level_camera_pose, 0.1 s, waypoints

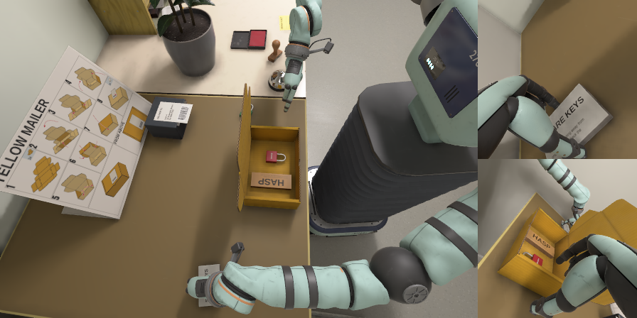R 109 549 451, -7 98 -19, -34 -20 -92, 40, tips 12 3 105, 12 75 105, 5 36 62. L -131 667 -33, 1 100 -7, 100 0 8, 38, tips 13 1 105, 13 -63 105, 5 -37 55. Base. Camera 680, -6 90 44, 100 7 0
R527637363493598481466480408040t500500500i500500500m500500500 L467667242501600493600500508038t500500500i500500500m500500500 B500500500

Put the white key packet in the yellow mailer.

Rt500501500 L467652242501600493600500508024t500489501i501512498m500499498 B500501500
